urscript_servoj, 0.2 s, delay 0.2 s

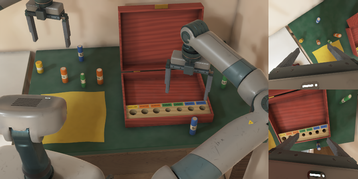R joints 112 45 -96 97 106 -98 52, 609 -277 123, 0 0 -100, 0 -100 0, 128. L joints 122 34 -108 74 115 -98 37, 680 275 195, 0 0 -100, 0 -100 0, 128. Torso joints 456. Base. Camera -344 -348 1044, 69 19 -70, 27 -96 0
servoj([1.9534, 0.7834, -1.6696, 1.6845, 1.8575, -1.7100, 0.9073]) # right
rq_move(0) # right
servoj([2.1277, 0.5938, -1.8916, 1.2884, 2.0044, -1.7030, 0.6509]) # left
rq_move(0) # left
set_torso([0.456])
set_base([0.000, 0.000, 0.0000])

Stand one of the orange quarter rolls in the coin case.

servoj([1.9533, 0.7846, -1.6695, 1.6856, 1.8564, -1.7088, 0.9072]) # right
servoj([2.1275, 0.5926, -1.8919, 1.2879, 2.0041, -1.7033, 0.6510]) # left
set_base([0.009, -0.009, 0.0246])
